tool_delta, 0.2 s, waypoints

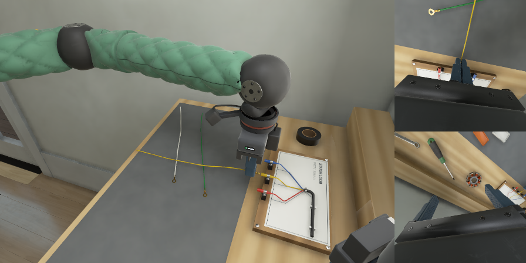R 96 180 -3, 0 100 0, -40 0 91, 110. L 106 402 388, 0 100 0, 37 -1 93, 1. Camera 438, -2 61 79, 100 3 0

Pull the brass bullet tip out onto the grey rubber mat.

R500499501500500500500 L501500501500500500499
